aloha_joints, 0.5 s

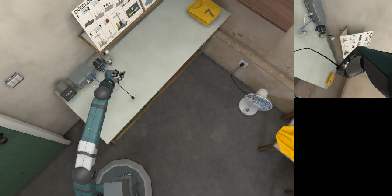R joints 107 26 63 36 -65, -170 -674 466, -67 -32 -67, 49 -87 -7, 2, tips 14 36 124, 16 60 125, 7 45 63. Torso joints 612. Base. Camera -289 -166 1583, -1 -31 -95, -100 10 -2
[1.866, 0.457, 1.100, 0.631, -1.134, 0.02, 0.014, 0.036, 0.124, 0.016, 0.060, 0.125, 0.007, 0.045, 0.063, 0.612, 0.000, 0.000, 0.000]

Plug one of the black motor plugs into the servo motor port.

[1.863, 0.455, 1.101, 0.632, -1.133, 0.00, 0.016, 0.046, 0.121, 0.017, 0.050, 0.122, 0.007, 0.045, 0.063, 0.612, 0.000, 0.000, -0.014]
